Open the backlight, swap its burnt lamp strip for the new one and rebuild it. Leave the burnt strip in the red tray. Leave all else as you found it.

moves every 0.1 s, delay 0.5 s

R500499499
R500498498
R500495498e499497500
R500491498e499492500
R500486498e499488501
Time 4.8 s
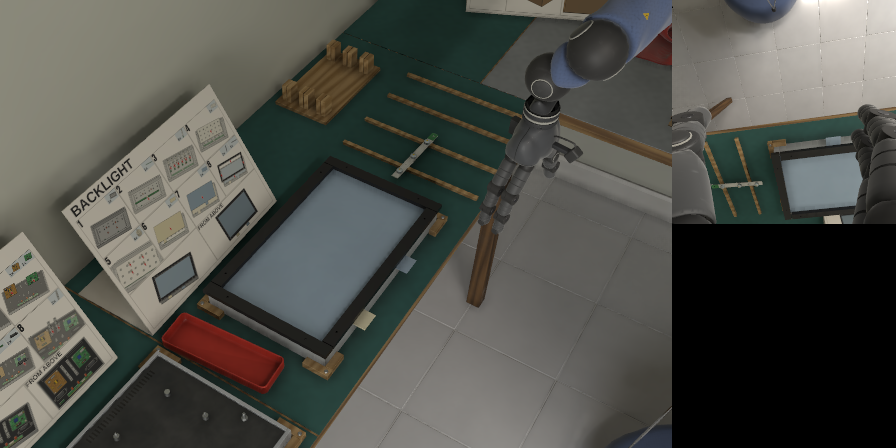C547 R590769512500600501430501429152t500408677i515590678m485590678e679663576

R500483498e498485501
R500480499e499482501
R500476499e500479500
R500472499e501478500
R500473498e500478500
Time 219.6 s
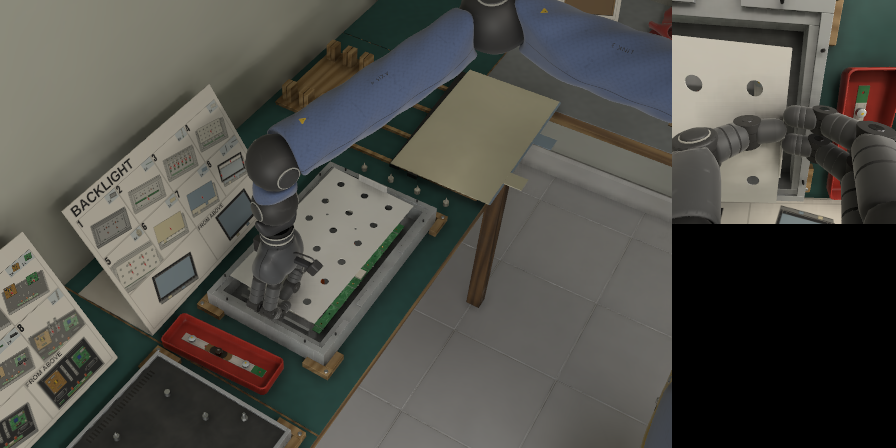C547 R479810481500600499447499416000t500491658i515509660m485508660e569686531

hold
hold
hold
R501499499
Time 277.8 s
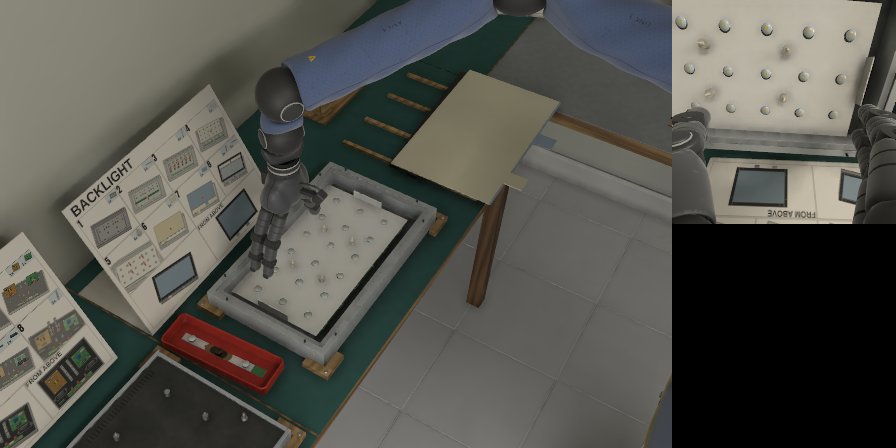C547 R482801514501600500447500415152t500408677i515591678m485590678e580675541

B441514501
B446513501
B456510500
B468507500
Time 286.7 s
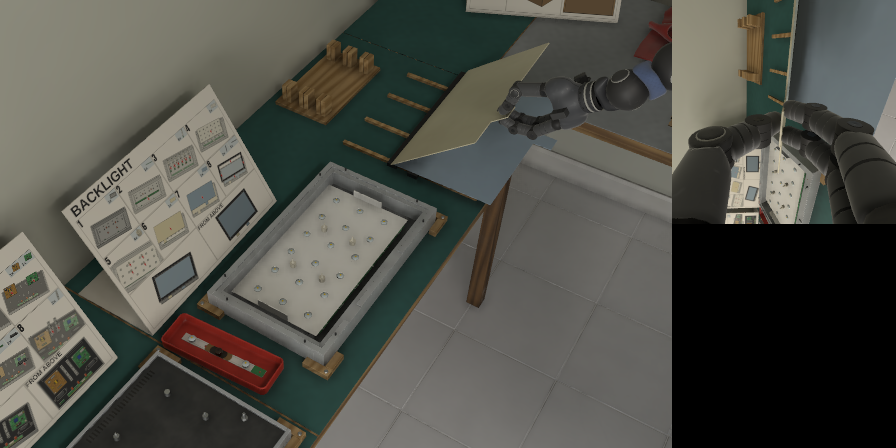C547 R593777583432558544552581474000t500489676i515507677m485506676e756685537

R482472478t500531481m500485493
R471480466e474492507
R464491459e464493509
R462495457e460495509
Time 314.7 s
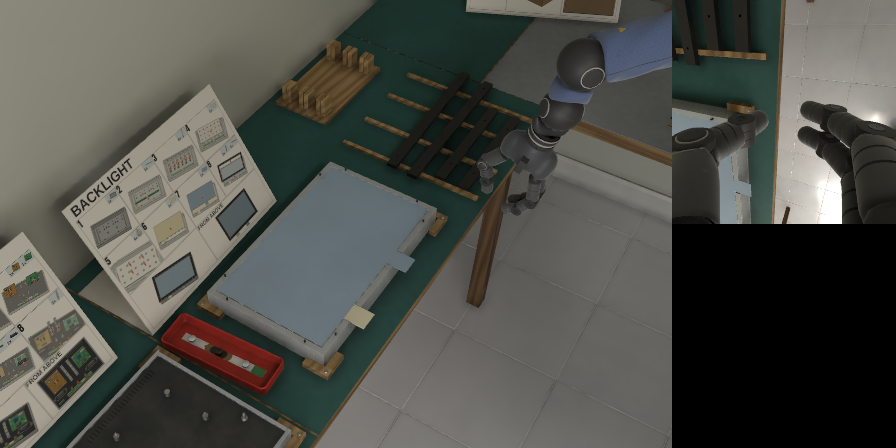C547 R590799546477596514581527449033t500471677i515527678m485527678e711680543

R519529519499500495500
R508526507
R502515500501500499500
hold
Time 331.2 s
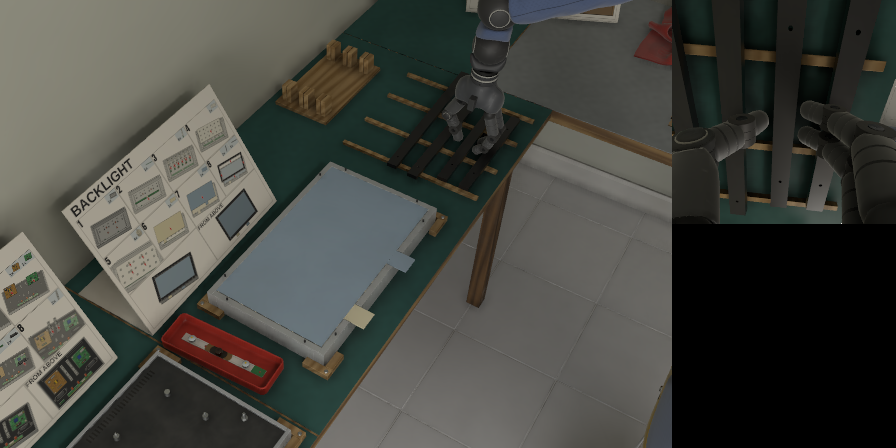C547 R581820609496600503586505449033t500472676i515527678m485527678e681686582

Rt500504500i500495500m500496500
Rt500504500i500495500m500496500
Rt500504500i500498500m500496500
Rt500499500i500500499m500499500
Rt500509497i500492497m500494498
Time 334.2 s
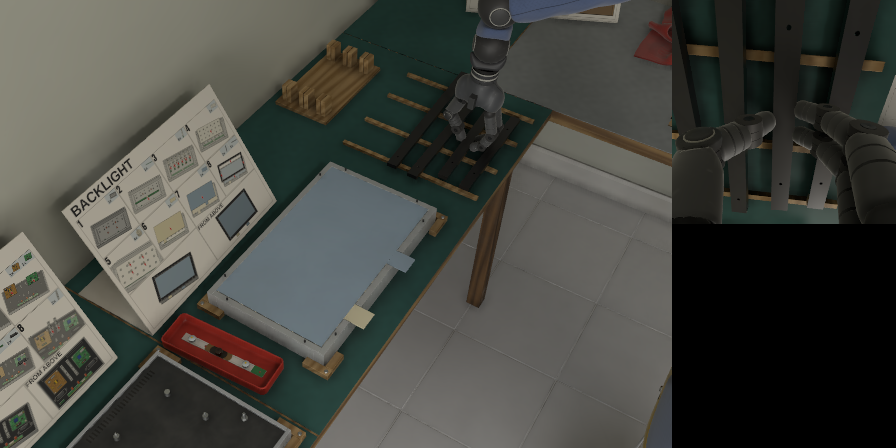C547 R581819609496600503586505449018t500479676i515519678m485520677e681686582

R467482459499513500500
R466492456499514499500e466501500
R464498455500515499500e461501500
R466499456500515500500e463503499
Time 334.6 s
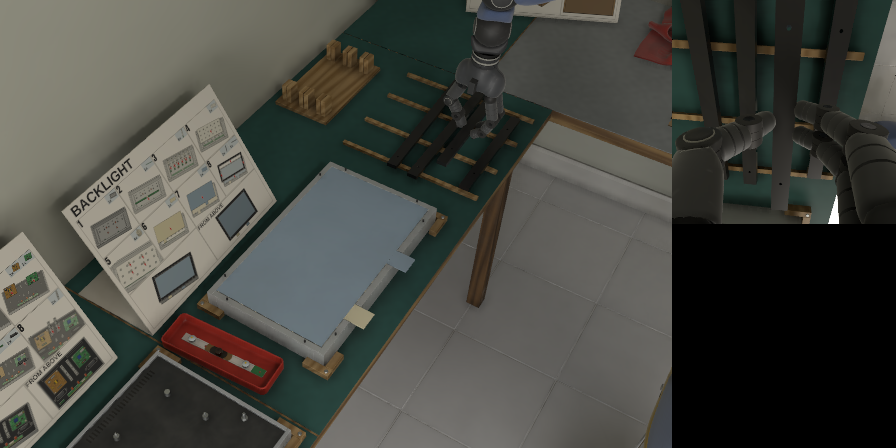C547 R579805607496600504584506446018t500479676i515519678m485520677e683681582

R465498455500514500500e461503496
R466498455499514500500
R465499454499515500500
R465498455500515500500
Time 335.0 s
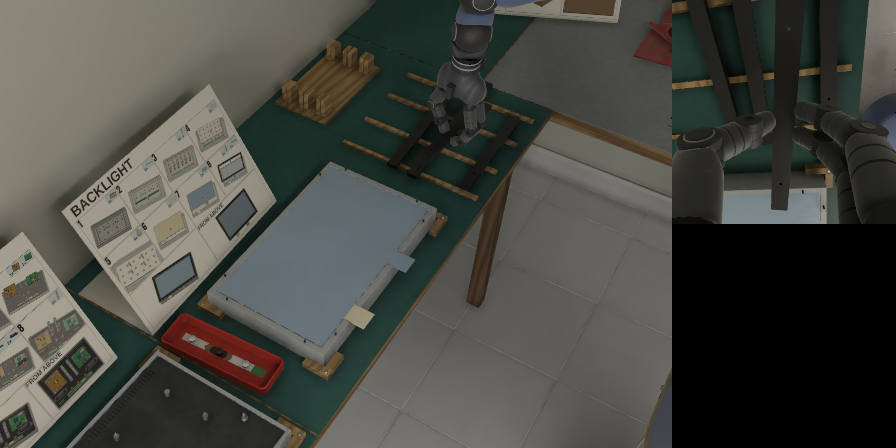C547 R566800591497600504572505431018t500479676i515519678m485520677e674679582

R465499455500514500500
R465498456500514500500e452489488
R466498456500514500500
R465496456500514500500
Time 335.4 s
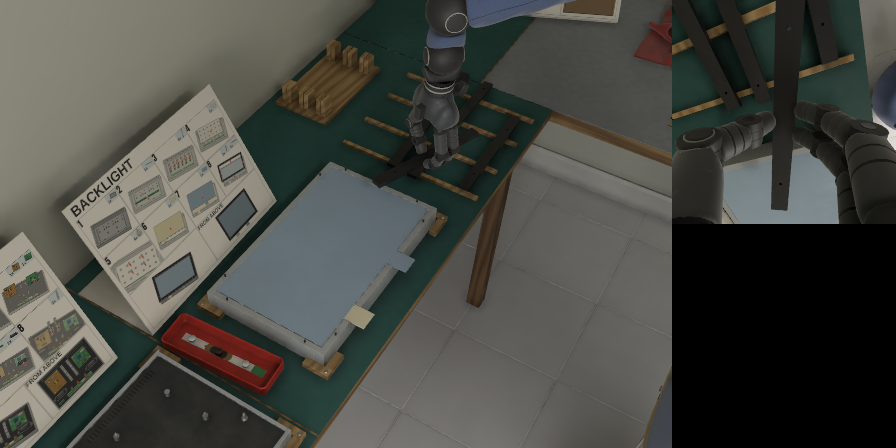C547 R551800573497600505556505417018t500479676i515519678m485520677e658680581

R466499455499515500500
R465499456500515500500
R466499456500514500500
R465499454500514500500e448476473
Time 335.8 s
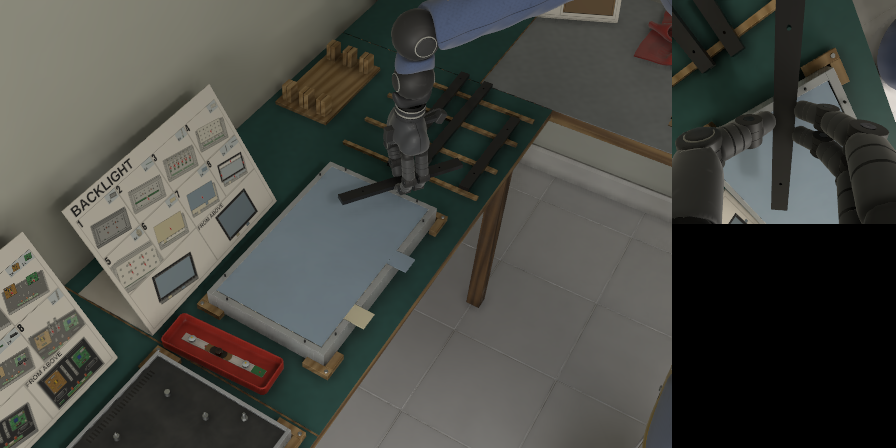C547 R536800555499600505537506407018t500479676i515519678m485520677e639681577

R465498455500515501500e447467469
R465495457501515501500e453482470
R467497456500514500500e454493468
R465497456500514500500e455493466
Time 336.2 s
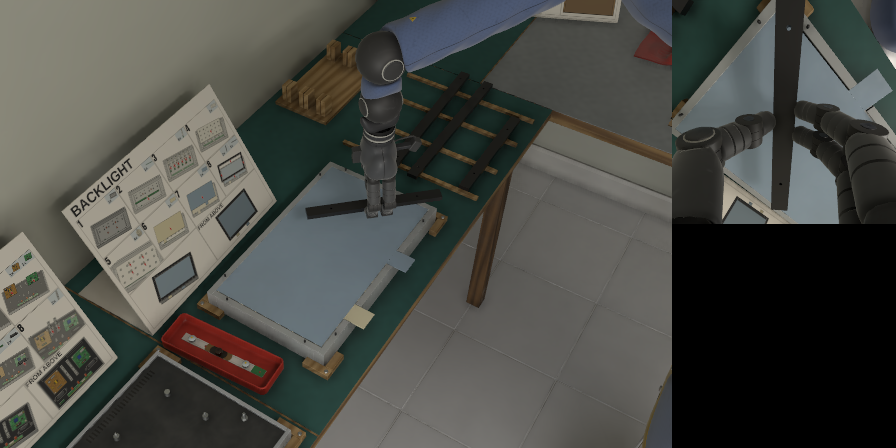C547 R522800537500600505517505402018t500479676i515519678m485520677e620681571

R465499456500514500500e459502467
R466500456500515500500e462509467
R465497456500515501500e459496460
R465499456500514501500e461498459
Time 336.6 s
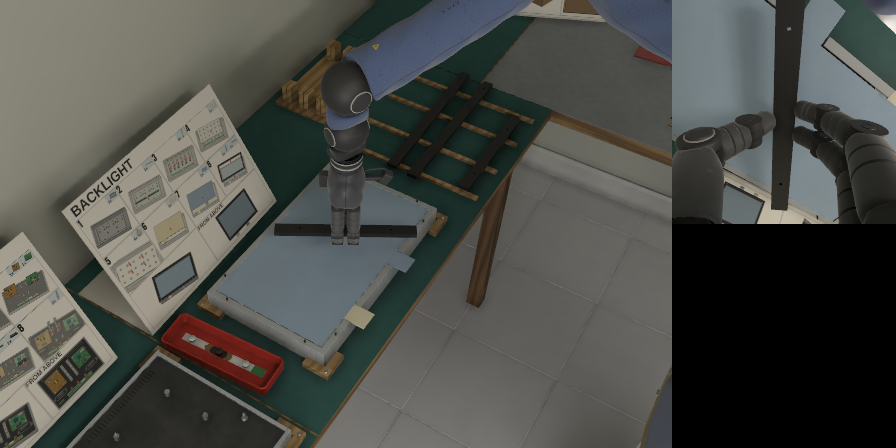C547 R507800519501600506495506400017t500479676i515519678m485520677e599674559

R465497457501514501500e464504459
R466499456500514501500e467512460
R468502459500513501500e469507459
R472505465500512501500e472502460
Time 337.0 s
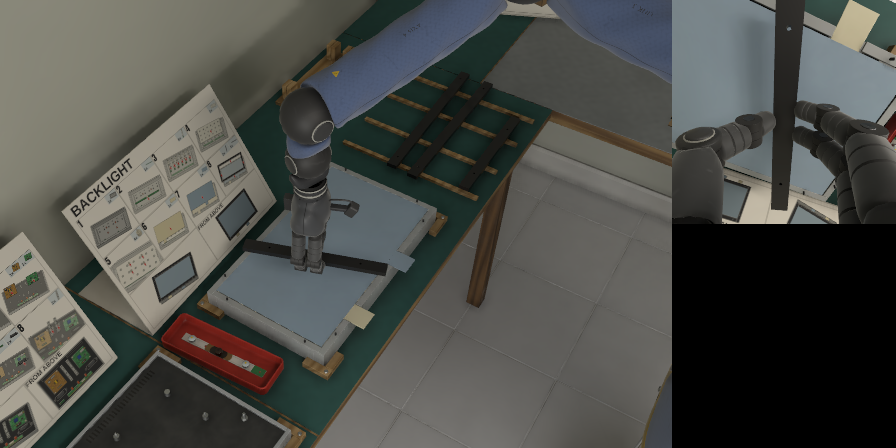C547 R492800501503600505474505404017t500479676i515519678m485520677e581673545

R483512477500508501500e480506470
R494518490e490514485
R500514499e496514495
R501508500e498510497
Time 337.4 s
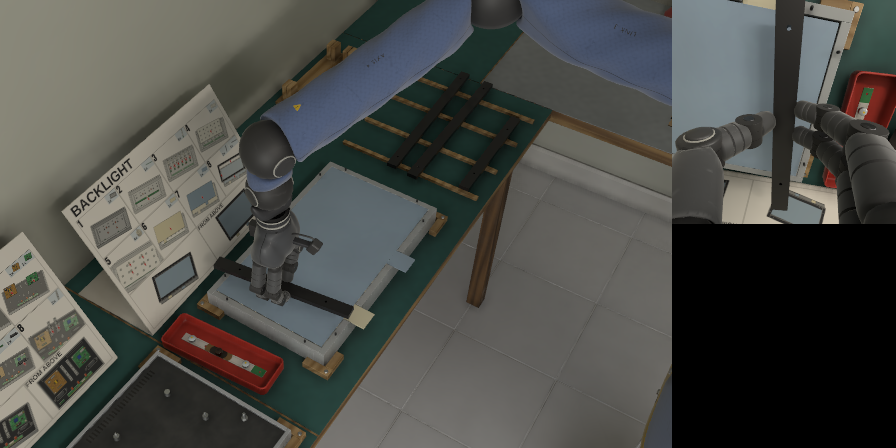C547 R478800483503600505455506411018t500479676i515519678m485520677e566673528

R501504499e499507498
R501503499e499506498
Re499505498
hold
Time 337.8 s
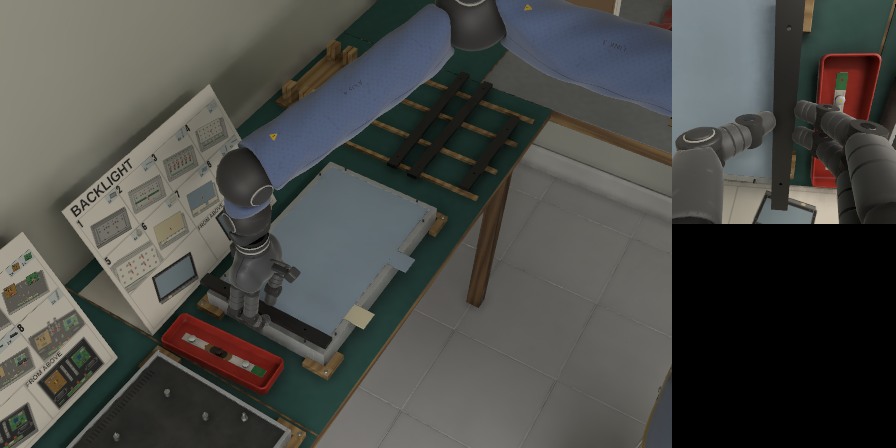C547 R471806475504600504447506416017t500479676i515519678m485520677e557675517

hold
hold
hold
hold
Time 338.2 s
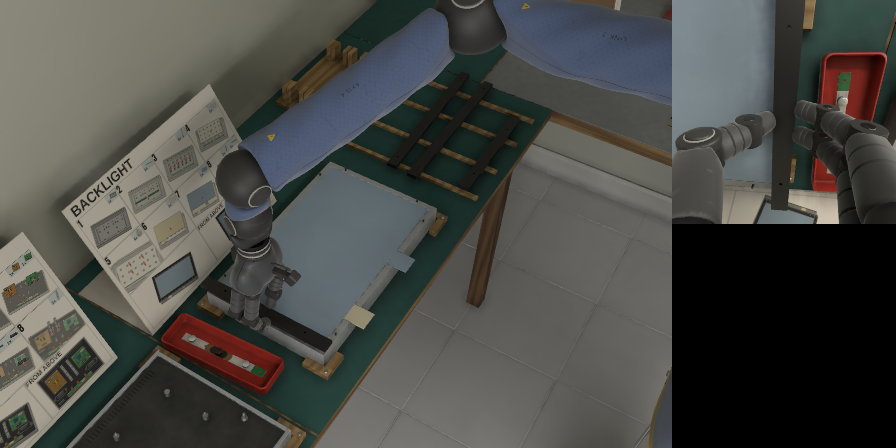C547 R471808475503600504447505415017t500479676i515519678m485520677e557677516

R500500497500501499500
R500502497500502499500
R501502497
R501501499t500524489m500480492
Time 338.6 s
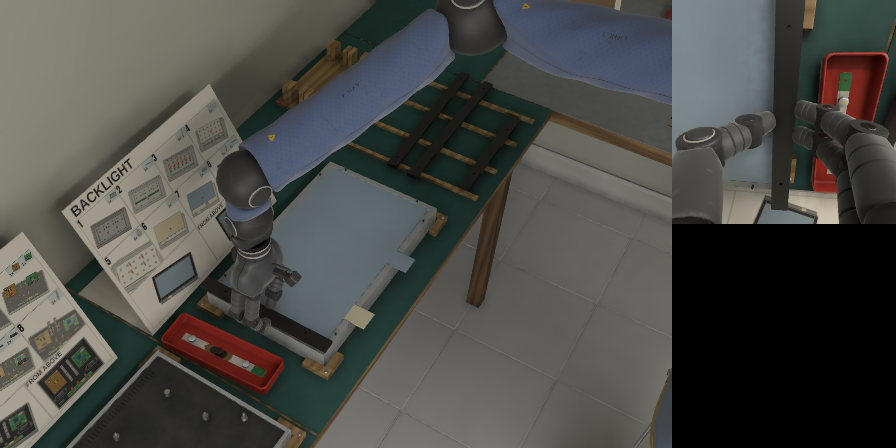C547 R471808476503600504447505415017t500479676i515519678m485520677e557677517

hold
hold
R500499499
hold
hold
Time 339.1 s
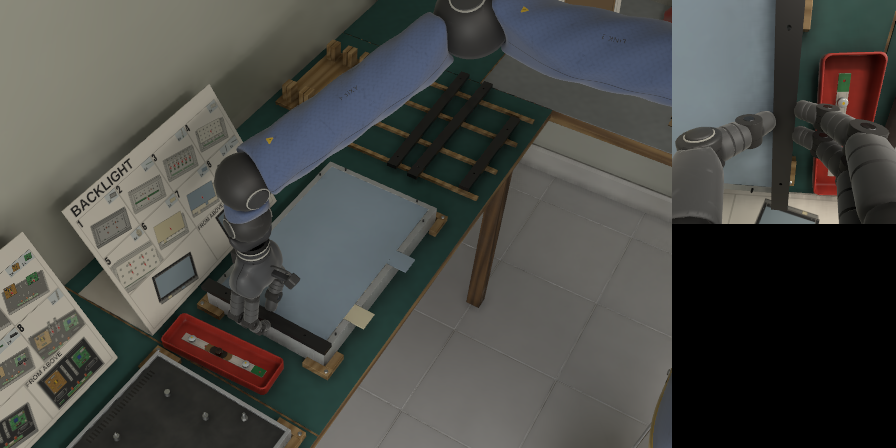C547 R471809475504600504446505416017t500479676i515519678m485520677e557678516

hold
R500499499
R500500499
R501501499
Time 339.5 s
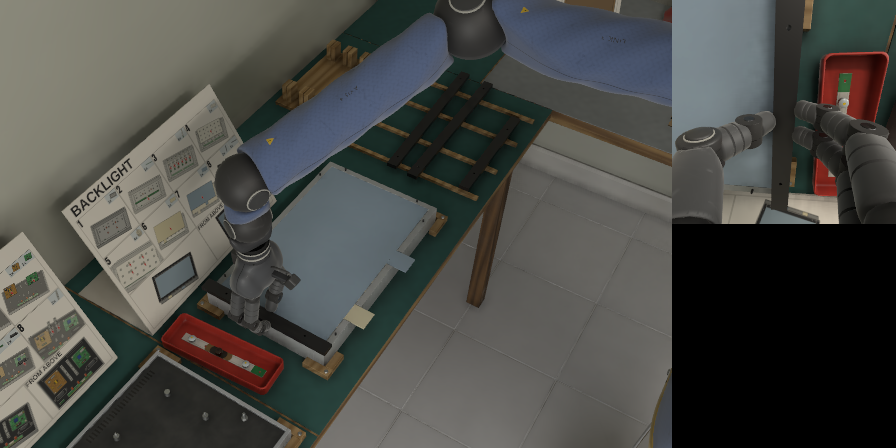C547 R471810475504600504446505416017t500479676i515519678m485520677e557678516

R501501499
R500501499
R500502499
R501502498
R501501498
R500500499
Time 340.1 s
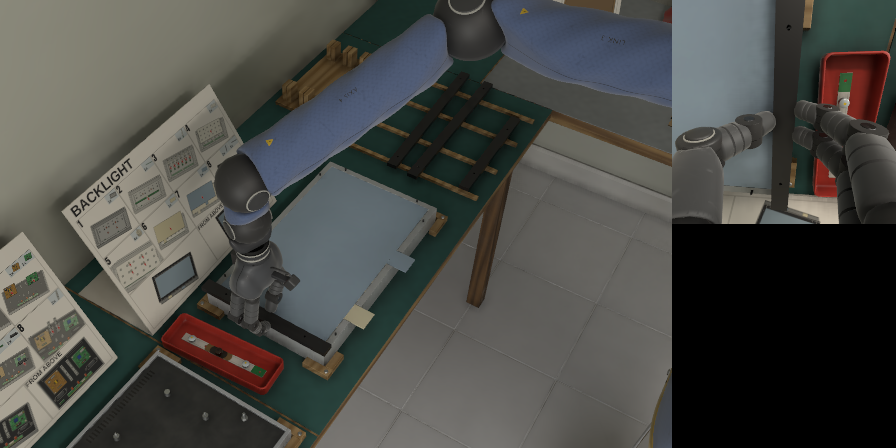C547 R471810475504600504446505416017t500479676i515519678m485520677e557679515

hold
hold
Rt500518492i500484494m500485494
Rt500506498i500494498m500495498
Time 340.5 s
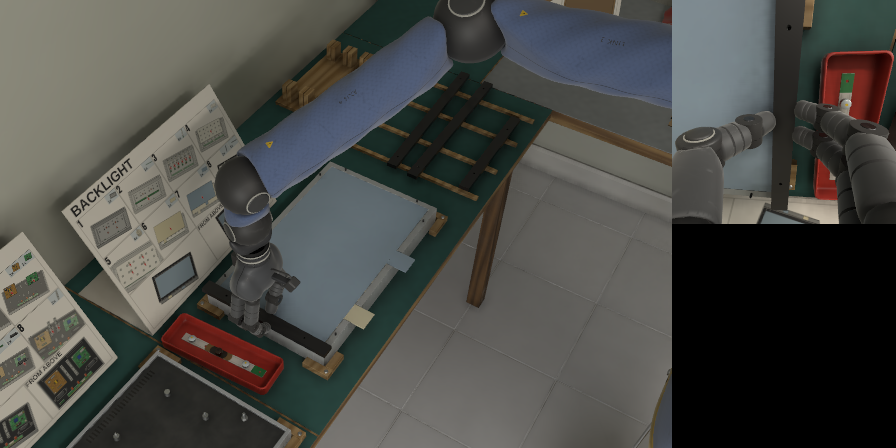C547 R471811475504600504445505416017t500479676i515519678m485520677e557680515

Rt500499500i500501500m500501500
Rt500498500i500502500m500502500
Rt500497500i500503500m500503500
Rt500496500i500504500m500504500
Rt500495500i500505500m500504500
R501499498t500494501
Rt500495501
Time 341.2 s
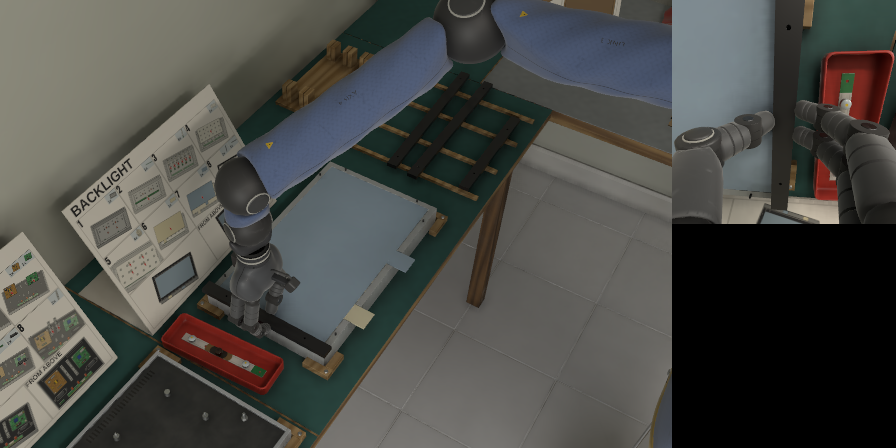C547 R471812475504600504446505416020t500478676i515520678m485521677e557680515

Rt500496501
Rt500497501
hold
R500497499
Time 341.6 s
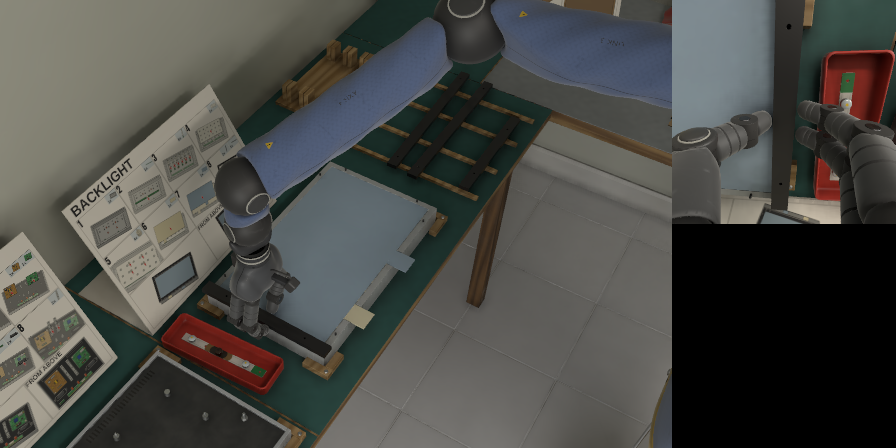C547 R471812475504600504446505416028t500474676i515525678m485525678e557680515

R500490499m500501500
R501484500t500501500
R506485507498499501500t500502500
R511492514497499503500
R512499515
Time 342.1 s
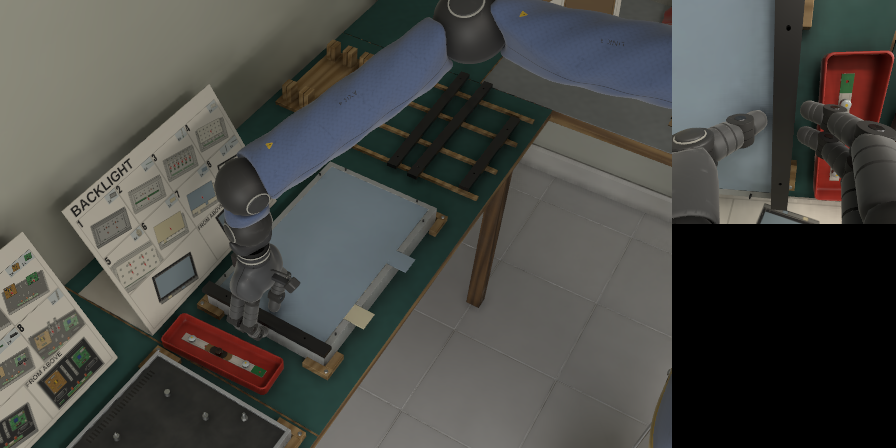C547 R471812475504600504446506416034t500470677i515527678m485526678e557680515

R508502510t500501500
R503504504
R501505500500500500500
R501505498
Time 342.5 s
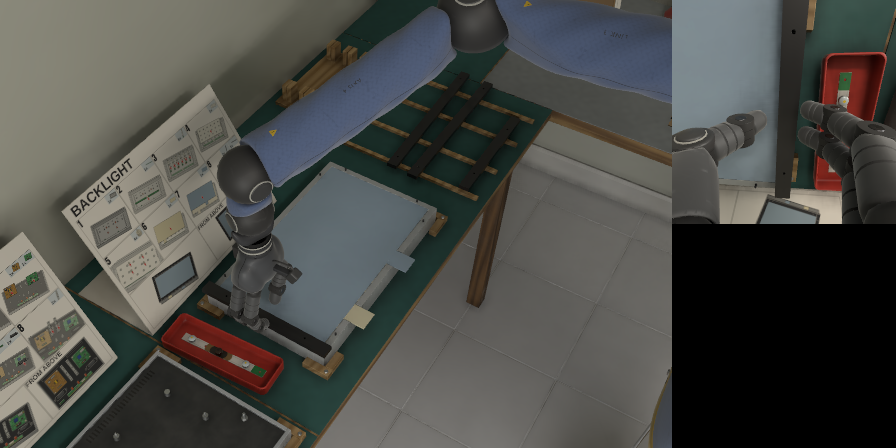C547 R472807477503600503446504416034t500470677i515527678m485527678e559677518

R501506499m500501501
R501508499
R502508500i500502502
R502505500i500503502m500502502e497502496
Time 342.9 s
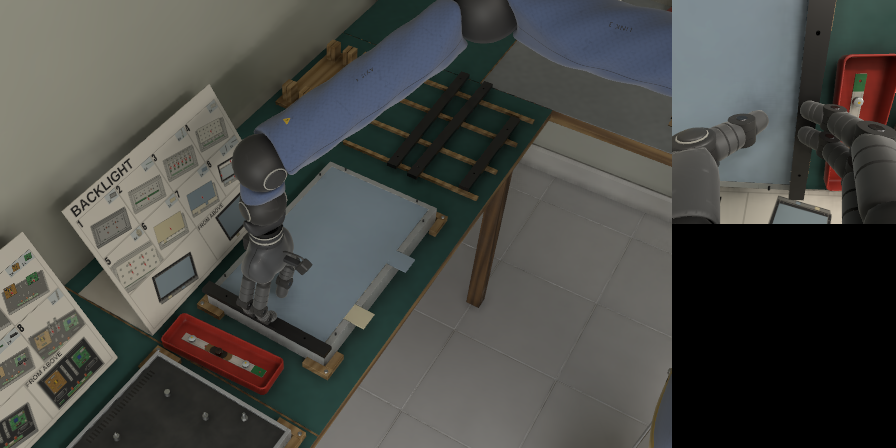C547 R475808481501600501446501416033t500471677i515527678m485527678e563677525

R502502500m500503502e497499496
R501498500i500503502
R501494499
R501494498m500502501
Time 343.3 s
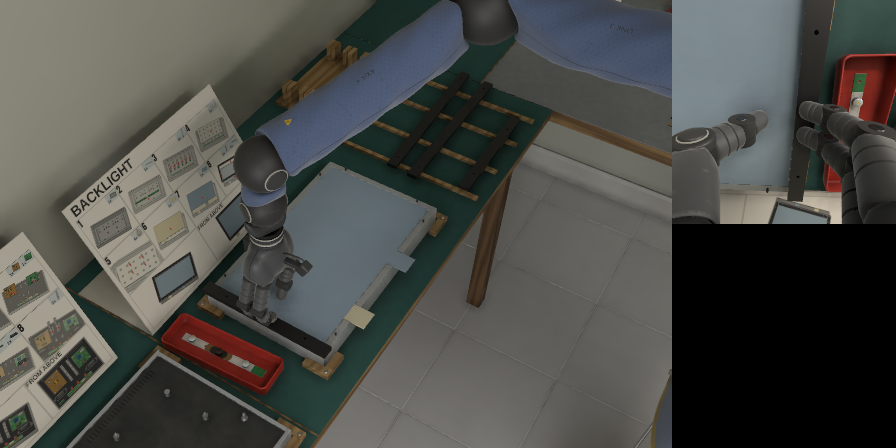C547 R475809481500600500446500416031t500471677i515525677m485525677e563678525

Rm500499500
Ri500499499
Rm500499499
R499499498
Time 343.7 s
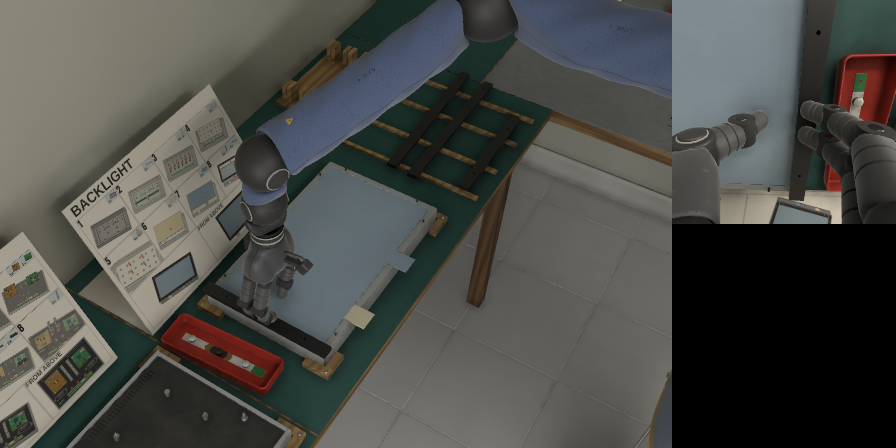C547 R475808481500600500446501416033t500471677i515527678m485528678e563677525

R494499492502500499500
R489499486503499498500
R488501484503499498500
R491505488502500499500
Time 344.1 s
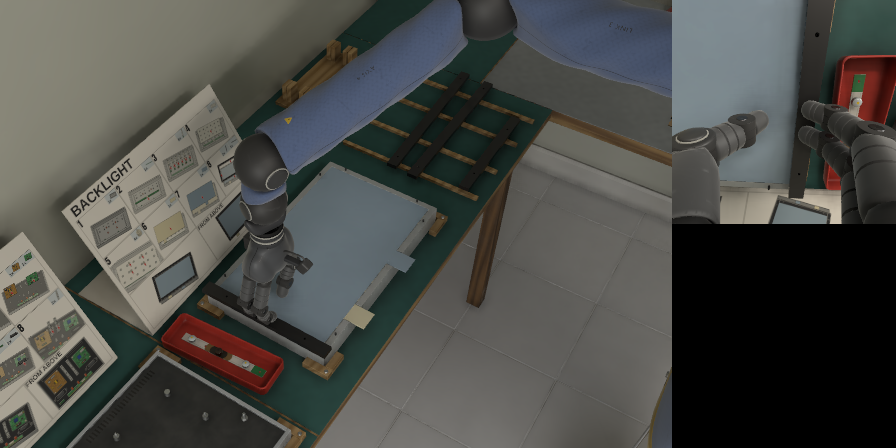C547 R475807481501600501446501416033t500472677i515528679m485528679e563676525

R496509494
R500509498501500500500
R501506500
hold
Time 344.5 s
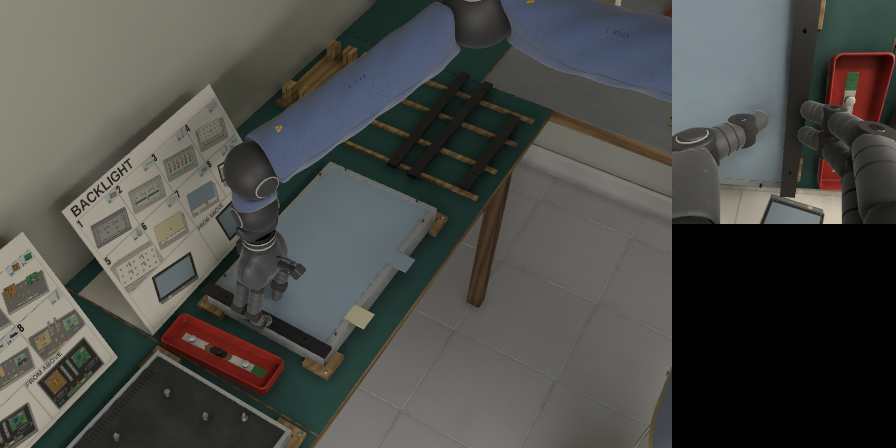C547 R472807478503600503447504415033t500472677i515527678m485527678e560677520

hold
hold
Rt500505500i500496500m500496500
Rt500506500i500495500m500495500
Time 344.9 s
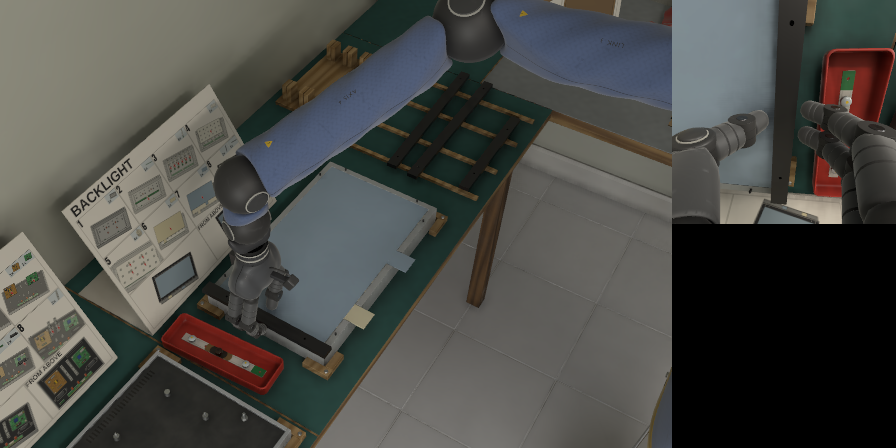C547 R470811476504600505447506415033t500472677i515527678m485527678e557679515

Rt500506500i500495500
Rt500506500i500495500m500495500
Rt500506500i500495500m500495500
Rt500501499i500499500m500495500
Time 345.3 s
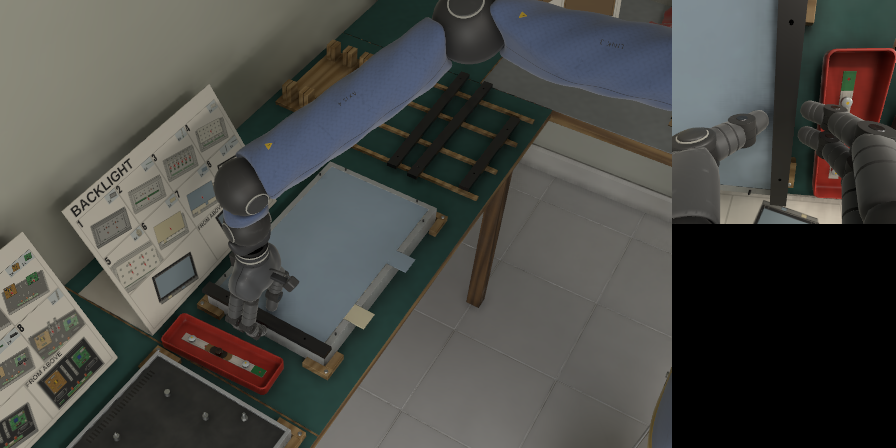C547 R470811476503600505447506415033t500472677i515527678m485527678e557680515

Rt500507497i500495498m500496498
Rt500514494i500490496m500491496
Rt500519492i500487495m500488495
hold
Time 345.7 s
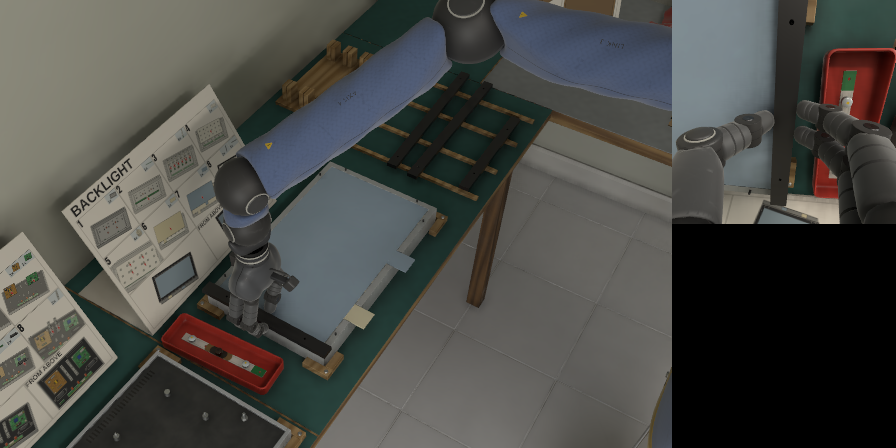C547 R470811476503600505447506415021t500478677i515522679m485522678e557680515

Rm500488496
Ri500487495
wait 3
R501498499
R501497499
hold
R500496499
hold
hold
R501497499t500513495i500490497m500490497
R501498499t500504499i500497499m500497499
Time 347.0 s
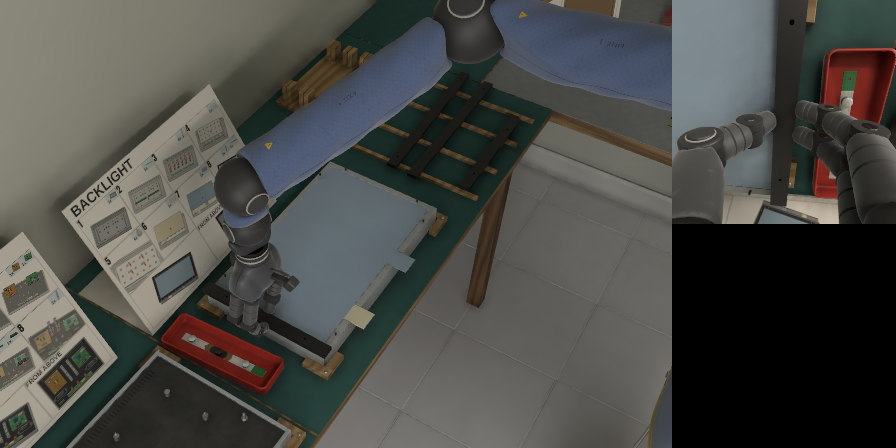C547 R470811476503600505447506415018t500480676i515521678m485521678e557680515

Rt500499500i500501500m500501500
Rt500498500i500502500m500502500
Rt500497500i500503500m500503500
Rt500496500i500504500m500504500
R500496499t500495500i500504500m500504500
R500492498t500496500i500502500
R500487498t500497500i500501500m500501500
R501484500
R505477506500498500500
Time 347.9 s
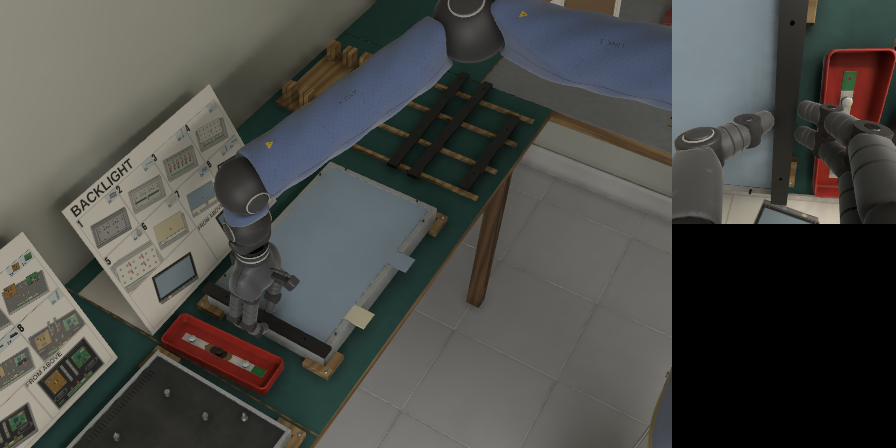C547 R470811476503600505447506415024t500477677i515524678m485524678e557679515

R510473515500495500500
R519480532499490500500
R528493547498486499500e526484536
R533499556498484499500
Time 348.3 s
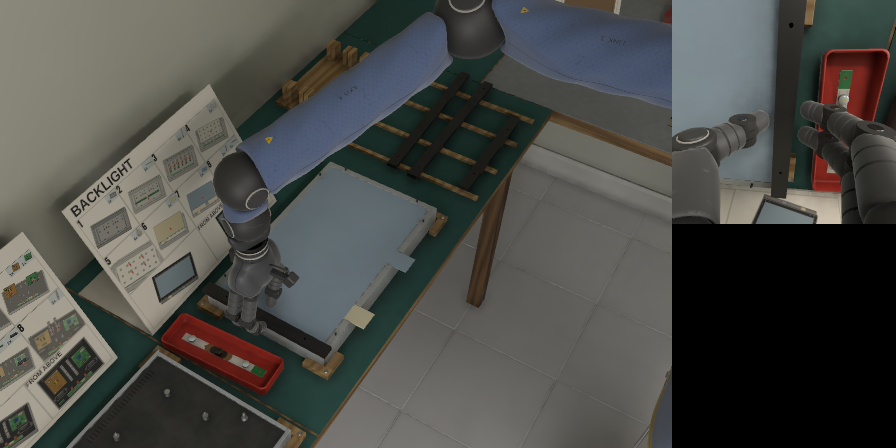C547 R470808476503600505447506415032t500472677i515527678m485527678e557678516

R534499558499483499500
R533499557499483499500
R533499557499483499500e534490535
R534498557498483499500e535489533
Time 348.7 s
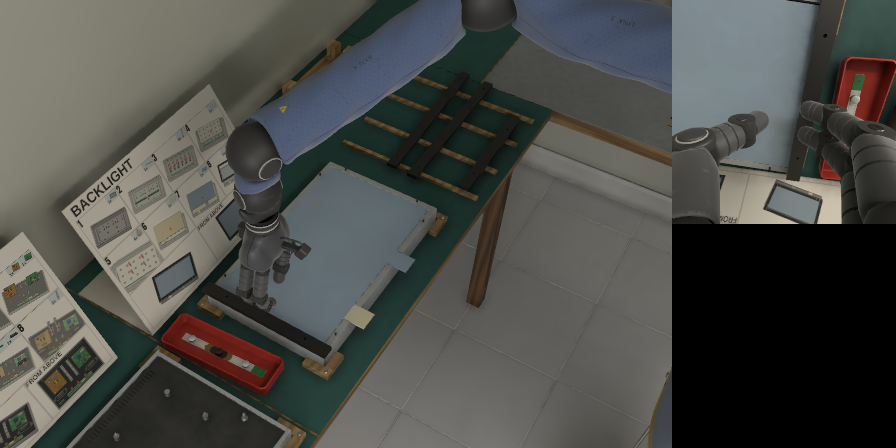C547 R476800485502600505456505411033t500472677i515527678m485527678e562671524

R533498555498483499500e534490530
R534500557499483499500e535493528
R533498557499484500500e534492525
R534499557499484499500e534494523
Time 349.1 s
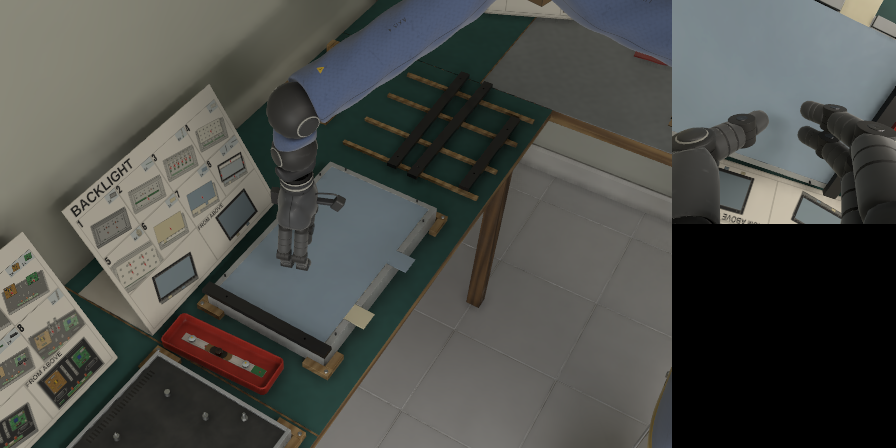C547 R490800510502600503479504402033t500472677i515527678m485527678e576665541

R532496556499483500500e535500523
R533499557499483499500e537508523
R533498558499483499500e535508521
R533499557499483499500e535512520
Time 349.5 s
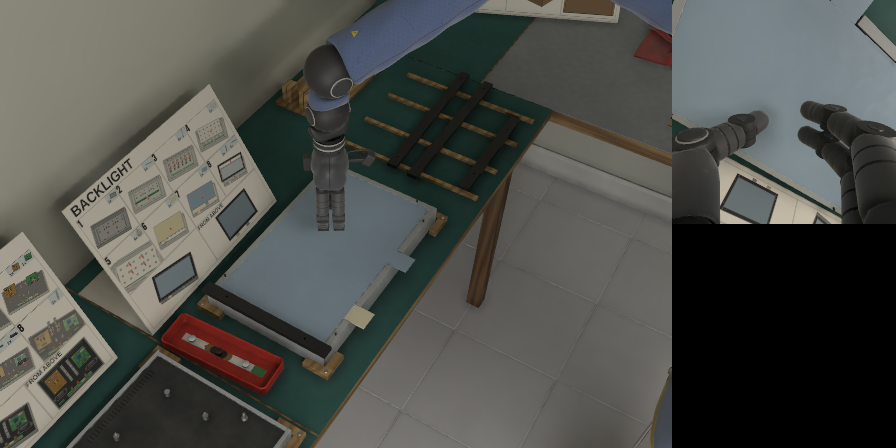C547 R504800534502600502504501400033t500472677i515527678m485527678e592660554

R532497556499483500500e532508516
R534500556499483499500e531513515
R533498556500483499500e528512513
R532497556500484500500e524509510
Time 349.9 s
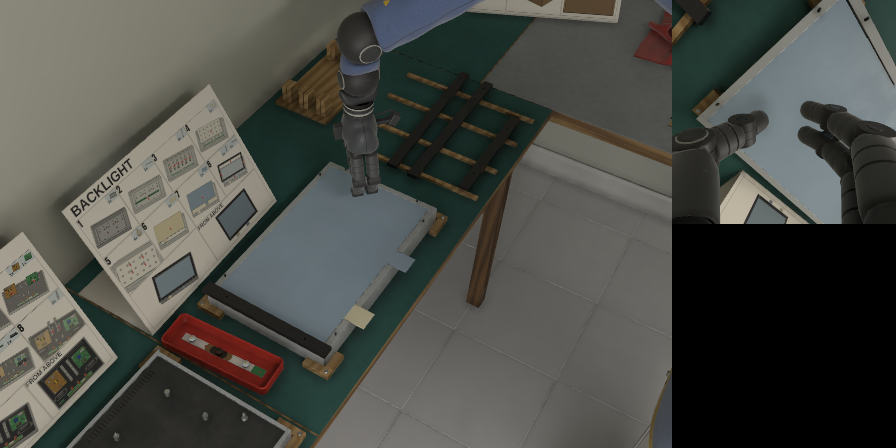C547 R517800558503600500528499404033t500472677i515527678m485527678e608658564

R533500556499483499500e521513508
R534498557499483499500e517510506
R533496557500483500500e511506504
R533497557500483500500e509510504
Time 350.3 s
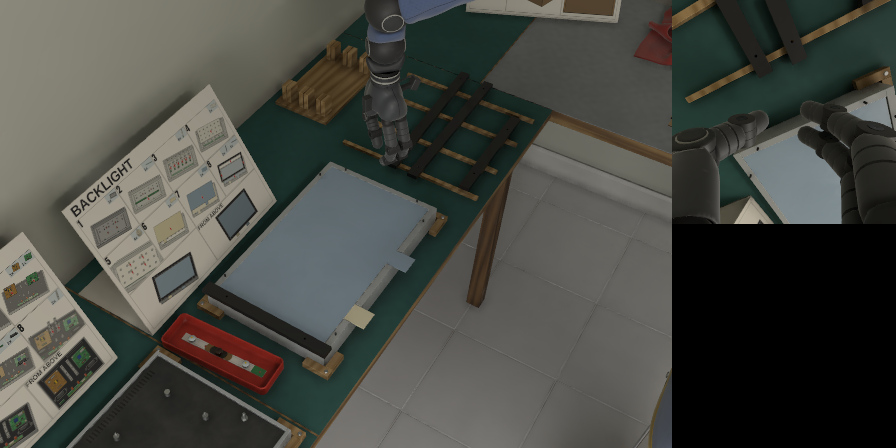C547 R531800582504600498551496414033t500472677i515527678m485527678e623662572

R532501554500483499500e503514502
R529515547500486499500e495521499
R521526536500489500500e491532497
R512527521501494500500e489532496
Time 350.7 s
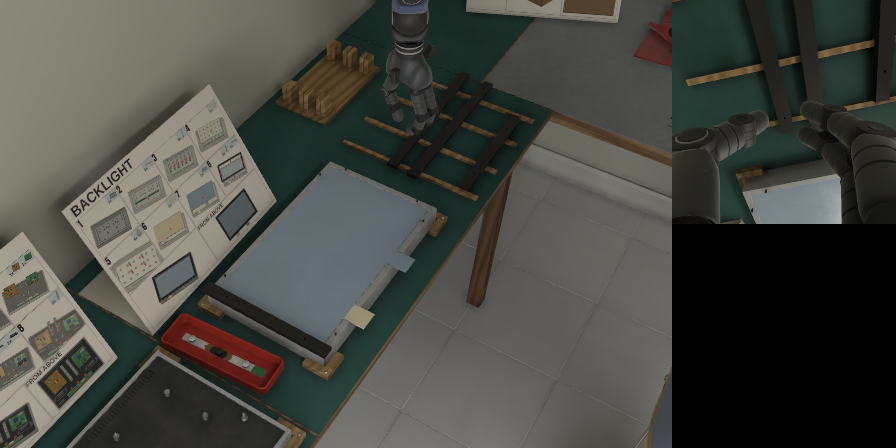C547 R545800606505600497570494429033t500472677i515527678m485527678e634665576

R507526507501497500500e488526495
R502517498e490518497
Re494511498
R499497498
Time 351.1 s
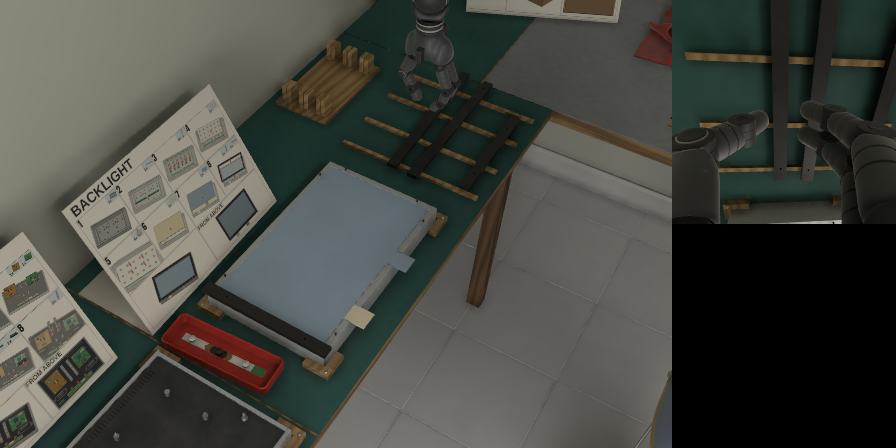C547 R558804627506600496584493446033t500472677i515527678m485527678e638669577

hold
hold
hold
hold
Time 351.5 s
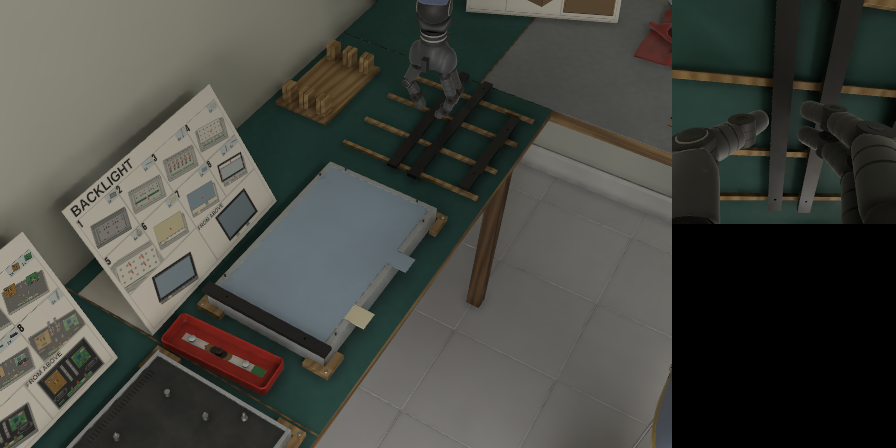C547 R560814631506600496586493450033t500472677i515527678m485527678e636677576

R500498498
hold
hold
R500498499
hold
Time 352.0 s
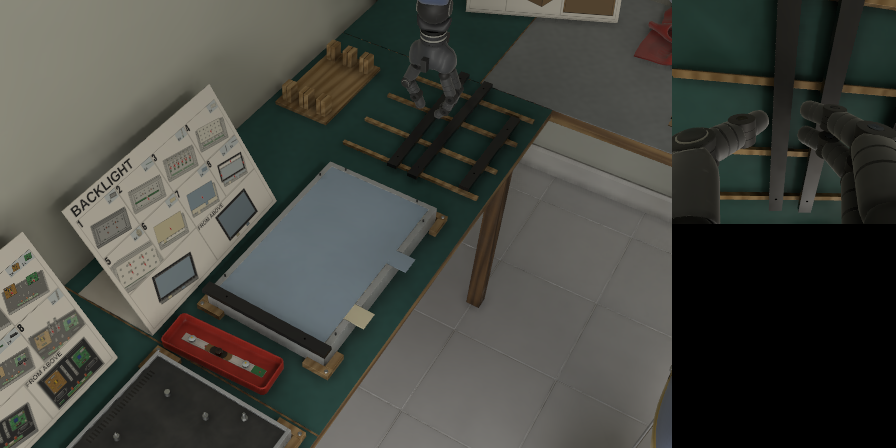C547 R560813631506600497586493450033t500472677i515527678m485527678e636677576

R501503500
R503510501500501499500
R504516502
R502516501
R502511500
R501503499
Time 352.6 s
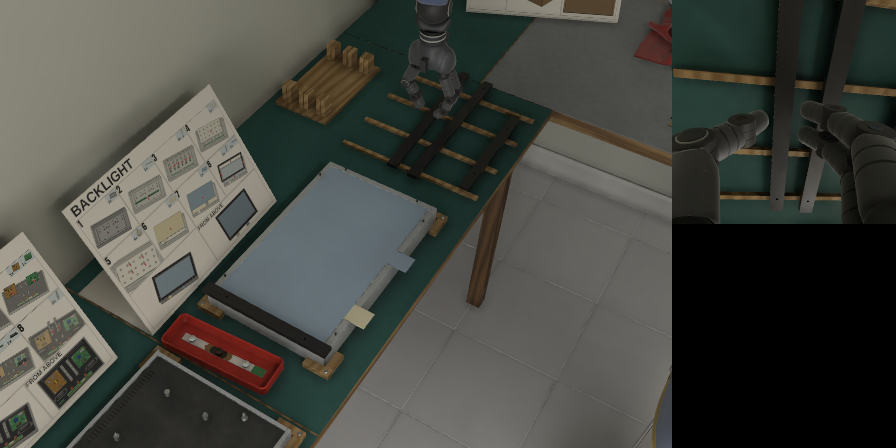C547 R559813631506600497586493450033t500472677i515527678m485527678e636677576

hold
hold
hold
hold
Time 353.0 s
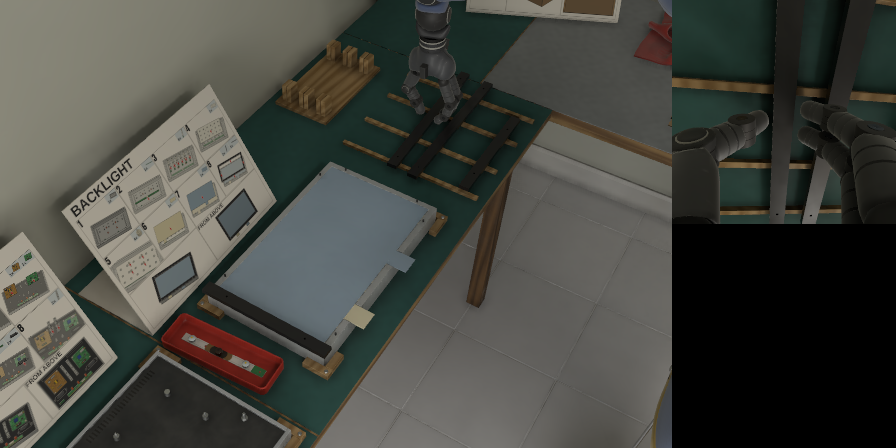C547 R560819632507600496586492449033t500472677i515527678m485527678e633682575

R501498498
hold
hold
R501498498t500504500i500495500m500496500
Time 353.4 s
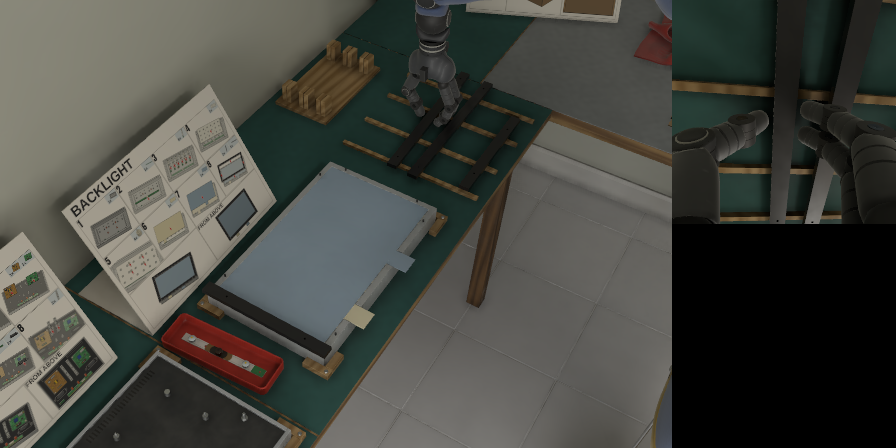C547 R560821633507600496586492449033t500472677i515527678m485527678e632683575

Rt500505500m500495500
Rt500505500i500494500m500495500
Rt500505500i500494500m500495500
Rt500505500i500494500m500495500
Rt500501500i500499500m500495500
Rt500509496i500492497m500493497
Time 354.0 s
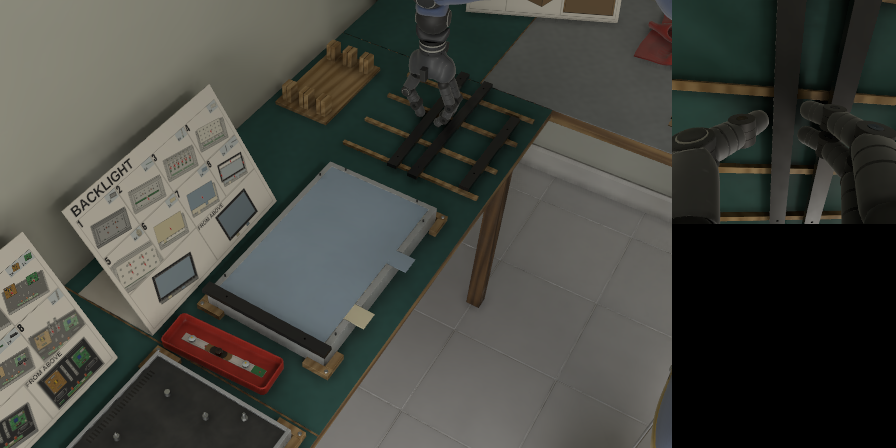C547 R561821632507600496586492449031t500472677i515526678m485526678e633683575

Rt500519491i500484493m500486494
Rt500528487i500479491m500480491
Rt500526488
Ri500479491
